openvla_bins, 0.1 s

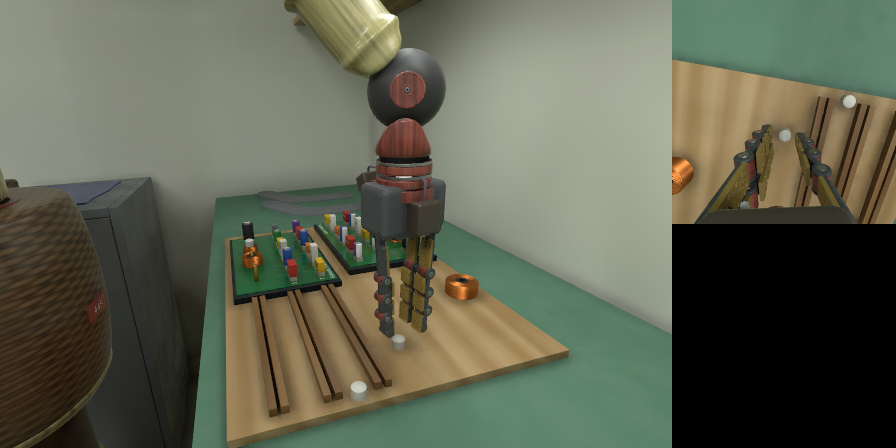R 84 120 477, 3 95 31, -88 18 -45, 30. Camera 325, -4 -95 -31

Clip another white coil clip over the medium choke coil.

128 130 129 128 128 128 57
